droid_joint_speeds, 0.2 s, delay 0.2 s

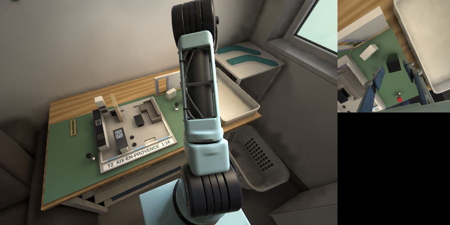R joints 13 47 -18 77 16 58 -24, 571 -242 156, 0 1 -100, -17 -99 0, 60. Torso joints 379. Base. Camera -10 108 729, 58 -22 -78, -36 -93 0

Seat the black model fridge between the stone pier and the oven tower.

[0.01, 0.06, 0.01, 0.00, 0.01, -0.05, 0.00, 0.56, 0.000, 0.000, 0.000, 0.00]
